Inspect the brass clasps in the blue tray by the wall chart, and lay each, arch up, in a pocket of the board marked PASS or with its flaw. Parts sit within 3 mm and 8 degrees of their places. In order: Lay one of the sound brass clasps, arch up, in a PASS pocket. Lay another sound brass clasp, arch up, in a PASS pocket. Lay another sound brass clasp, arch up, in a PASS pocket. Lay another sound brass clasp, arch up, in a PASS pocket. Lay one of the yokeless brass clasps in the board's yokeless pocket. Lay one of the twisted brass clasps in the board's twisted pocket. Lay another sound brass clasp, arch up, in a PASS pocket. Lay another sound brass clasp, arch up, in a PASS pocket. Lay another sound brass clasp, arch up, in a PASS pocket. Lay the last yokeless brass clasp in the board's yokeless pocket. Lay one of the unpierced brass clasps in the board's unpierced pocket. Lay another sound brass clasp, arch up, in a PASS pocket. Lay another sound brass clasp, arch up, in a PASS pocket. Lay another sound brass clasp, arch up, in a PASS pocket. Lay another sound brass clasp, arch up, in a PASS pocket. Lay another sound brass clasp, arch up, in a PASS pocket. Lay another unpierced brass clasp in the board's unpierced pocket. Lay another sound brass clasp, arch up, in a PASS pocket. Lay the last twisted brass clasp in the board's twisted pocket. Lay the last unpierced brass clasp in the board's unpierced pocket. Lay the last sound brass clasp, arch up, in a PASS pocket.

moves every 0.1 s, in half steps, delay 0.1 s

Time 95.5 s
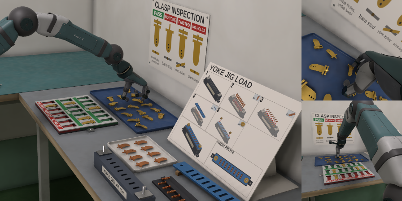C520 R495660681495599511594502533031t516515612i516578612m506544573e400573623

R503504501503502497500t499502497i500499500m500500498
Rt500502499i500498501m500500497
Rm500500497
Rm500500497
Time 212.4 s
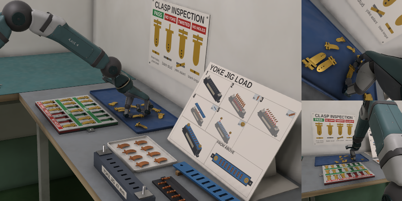C520 R498663645503600493592500540025t516519607i516575607m506543566e399566610

R472470493499498498500
R447470489497496499500
R424480482
R408492479498496501500
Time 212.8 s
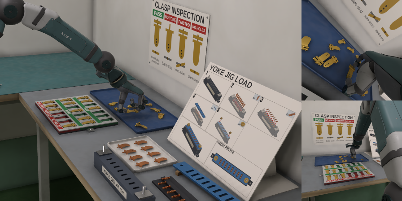C520 R488658642504600492591500542025t516519607i516575607m506543565e391558607

R403498477498496501500
R410502479498496501500
R424504482498496501500
R447506489
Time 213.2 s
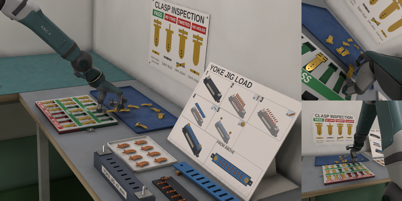C520 R470658638505599491589499545025t516519607i516575607m506543565e379550604

R468510494498498501500
R486510496
hold
hold
